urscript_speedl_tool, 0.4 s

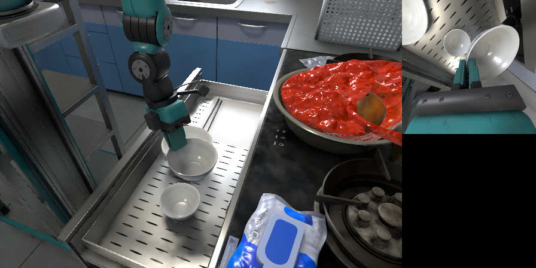R -68 419 435, 23 94 -25, 63 -34 -70, 6. Camera 1229, -2 67 74, 100 3 0

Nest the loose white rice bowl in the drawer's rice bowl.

speedl(in_tool([-0.026, -0.136, 0.174, 0.00, -0.15, 0.41]), a=5)
rq_move(255)
